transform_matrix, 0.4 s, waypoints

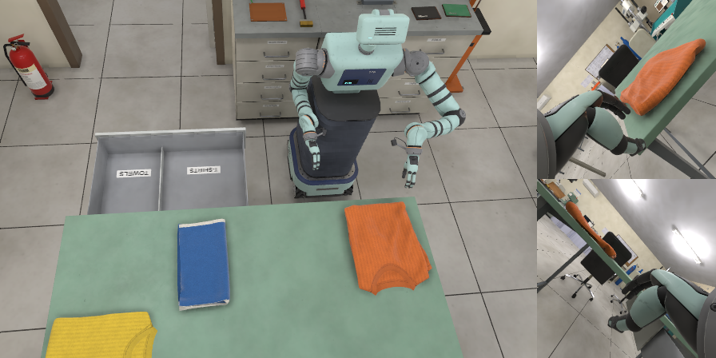R 418 -214 789, 61 0 -79, 79 0 61, 42, tips 12 12 105, 18 67 105, 4 67 106. L 579 134 893, 34 -5 -94, -93 12 -34, 47, tips 13 -9 104, 18 -69 105, 3 -70 105. Base. Camera 1308 -602 2289, -48 10 -87, 10 99 6
right matrix: 0.001 0.794 0.608 0.418 1.000 -0.001 0.001 -0.214 0.002 0.608 -0.794 0.789; gripper: 0.042; thumb: 0.012 0.012 0.105; index: 0.018 0.067 0.105; middle: 0.004 0.067 0.106
left matrix: -0.132 -0.931 0.341 0.579 -0.991 0.121 -0.051 0.134 0.006 -0.345 -0.939 0.893; gripper: 0.047; thumb: 0.013 -0.009 0.104; index: 0.018 -0.069 0.105; middle: 0.003 -0.070 0.105
base: 0.000 0.000 0.000

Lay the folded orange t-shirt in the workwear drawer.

right matrix: 0.001 0.893 0.451 0.507 1.000 0.000 -0.002 -0.170 -0.002 0.451 -0.893 0.858; gripper: 0.047; thumb: 0.012 0.008 0.105; index: 0.018 0.071 0.105; middle: 0.004 0.071 0.106
left matrix: -0.066 -0.950 0.306 0.602 -0.998 0.063 -0.022 0.116 0.002 -0.307 -0.952 0.890; gripper: 0.049; thumb: 0.013 -0.008 0.104; index: 0.018 -0.070 0.105; middle: 0.003 -0.071 0.105
